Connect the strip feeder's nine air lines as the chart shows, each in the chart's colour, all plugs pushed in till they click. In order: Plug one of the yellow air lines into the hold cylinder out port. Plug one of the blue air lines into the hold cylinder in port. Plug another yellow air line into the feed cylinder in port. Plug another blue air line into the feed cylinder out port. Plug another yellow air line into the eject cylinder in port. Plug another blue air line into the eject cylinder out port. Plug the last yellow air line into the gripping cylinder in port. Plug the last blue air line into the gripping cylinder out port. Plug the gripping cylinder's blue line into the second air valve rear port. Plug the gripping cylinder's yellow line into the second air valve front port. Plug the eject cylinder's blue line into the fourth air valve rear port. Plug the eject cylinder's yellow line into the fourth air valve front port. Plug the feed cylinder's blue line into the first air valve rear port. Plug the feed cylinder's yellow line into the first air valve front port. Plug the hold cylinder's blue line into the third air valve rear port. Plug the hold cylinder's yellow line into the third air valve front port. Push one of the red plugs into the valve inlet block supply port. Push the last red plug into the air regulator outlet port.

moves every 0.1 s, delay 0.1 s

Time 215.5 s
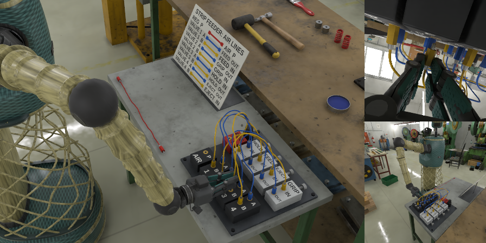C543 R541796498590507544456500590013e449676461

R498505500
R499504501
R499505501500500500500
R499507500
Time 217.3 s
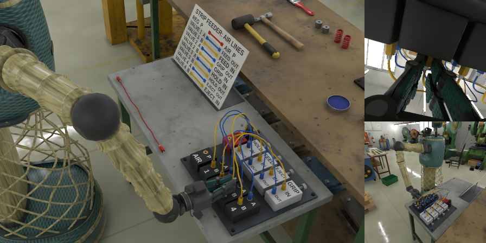C543 R540800498590501544456500590013e450686459

hold
hold
R498503498
R498500499499500502510
R498500499499500502509
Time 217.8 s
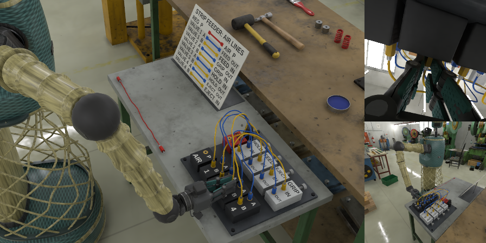C543 R540800498590501544456500590013e450686459

hold
hold
R499498501
R496497499
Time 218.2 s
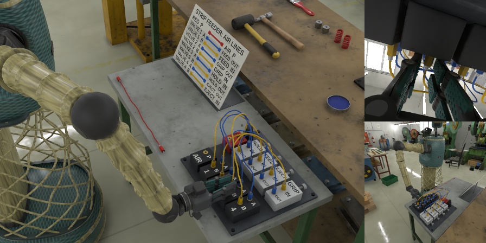C543 R540800498590503544456500590022e449685459

R491496497
R484493496499500500500
R478490495497500502500
R477486498495499504500
